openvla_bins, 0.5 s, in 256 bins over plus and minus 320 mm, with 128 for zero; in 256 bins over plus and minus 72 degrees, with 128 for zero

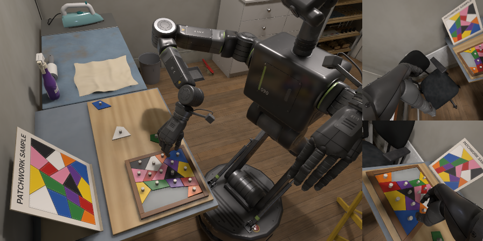R -32 114 937, -4 71 70, -66 51 -55, 15, tips 15 25 125, 15 68 126, 7 43 74, -10 42 65, -22 40 58. L 272 88 528, -5 71 70, 80 -40 45, 96, tips 15 12 123, 21 -106 124, 4 -106 125, -13 -107 122, -28 -104 102. Camera 819, 5 -71 -71

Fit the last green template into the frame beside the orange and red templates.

105 105 158 126 159 160 41 128 128 128 128 128 128 128 128 128 128 127 128 128 128 128 128 128 128 128 128 128 255 128 128 128 128 128 128 128 128 128 128 128 128 128 128 128
